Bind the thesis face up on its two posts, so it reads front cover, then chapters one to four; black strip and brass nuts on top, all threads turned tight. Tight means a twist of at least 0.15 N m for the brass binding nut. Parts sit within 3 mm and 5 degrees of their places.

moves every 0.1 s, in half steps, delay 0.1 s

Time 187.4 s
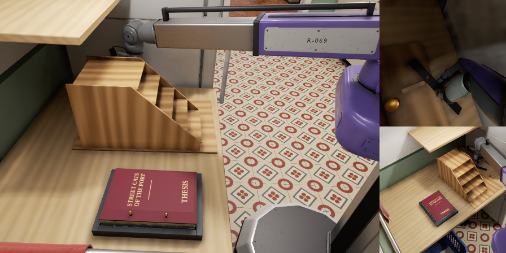C538 R449638475523589460448546572011t515535622i524560622m506562623r491531578l482532570e478576467

Rt500504500m500494500
Rt500504500m500494500
Rt500505500m500495500
Rt500505500m500496500
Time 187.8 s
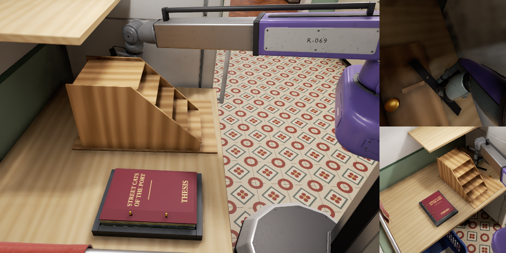C538 R449638475523589460448546572002t515539622i524559622m506554623r491531578l482532570e478576467

Rt500502499i500503501m500498499
Rt500506497i499500500m500496498r500500498l501500499
Rt501510495i499496499m500494497r500499496l502499496
Rt501511495m500494497r500499496
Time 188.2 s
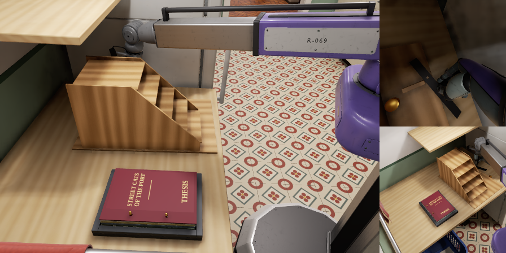C538 R449638475523589460448546572000t516543621i523560622m506552623r491531577l482532569e478576467

Rt500505498i500498500m500496498r500499496l502499496
Rt499500500i500502500m500498499r500499496l501499496
Rt499498502i501503501m500500501r500501504l499501505
Ri501499500
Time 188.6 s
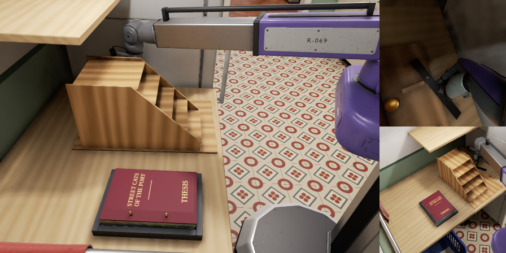C538 R449638475523589460448546572000t516544621i523558622m507552623r492530573l483531564e478576467

Rt499500501i501496499
hold
Ri500495499
hold
Rt499497500i500501500m500503499
